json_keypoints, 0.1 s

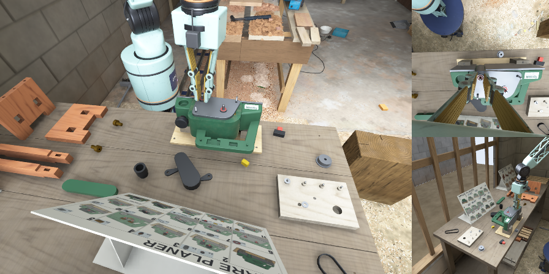R 423 -508 178, -1 -7 -100, 99 -17 0, 19. Camera 535 -1018 582, -13 62 -77, 99 16 -4
{"arm": {"points": [424.8, -499.6, 297.4, 403.8, -504.9, 177.8, 442.5, -511.6, 177.7]}}

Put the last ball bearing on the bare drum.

{"arm": {"points": [424.9, -499.6, 297.5, 398.2, -503.9, 177.8, 448.1, -512.5, 177.8]}}
